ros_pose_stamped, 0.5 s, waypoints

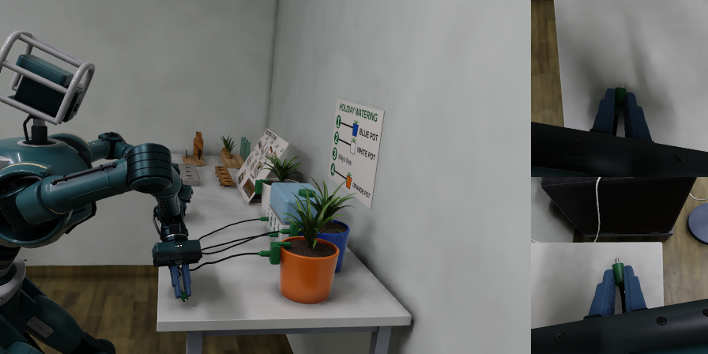R 392 -242 37, 15 -64 -75, -97 -23 0, 13. L 415 439 37, 26 62 -74, 93 -37 1, 13. Base. Camera 319 -1343 584, 22 95 -23, 98 -20 8
right_pose: {position: {x: 0.3923, y: -0.2417, z: 0.0368}, orientation: {x: 0.733, y: -0.580, z: 0.278, w: 0.220}}
right_gripper: {position: 0.0126}
left_pose: {position: {x: 0.4151, y: 0.4388, z: 0.0374}, orientation: {x: -0.773, y: -0.524, z: -0.299, w: 0.197}}
left_gripper: {position: 0.0135}
base: {forward: 0.0000, left: 0.0000, turn_left: 0.000}

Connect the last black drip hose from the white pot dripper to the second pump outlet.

right_pose: {position: {x: 0.3999, y: -0.2430, z: 0.1852}, orientation: {x: 0.733, y: -0.580, z: 0.277, w: 0.220}}
right_gripper: {position: 0.0004}
left_pose: {position: {x: 0.4130, y: 0.4383, z: 0.1859}, orientation: {x: -0.775, y: -0.521, z: -0.300, w: 0.196}}
left_gripper: {position: 0.0000}
